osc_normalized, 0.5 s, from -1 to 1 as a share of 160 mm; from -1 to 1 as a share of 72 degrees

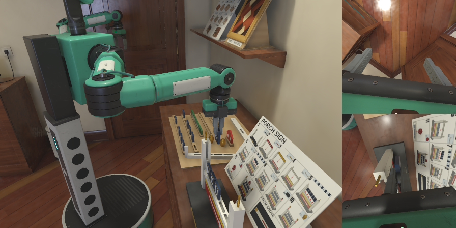R 222 -698 274, 0 0 -100, 82 -57 0, 7. L 477 375 434, 0 0 -100, 0 100 0, 110. Base. Camera -369 -1130 705, 58 68 -44, 74 -67 -5

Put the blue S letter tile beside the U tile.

[-0.511, -0.523, 0.028, 0.000, 0.000, 0.000, 1.00, 0.000, -0.002, 0.000, 0.000, 0.000, 0.000, -1.00, 0.000, 0.000, 0.000]
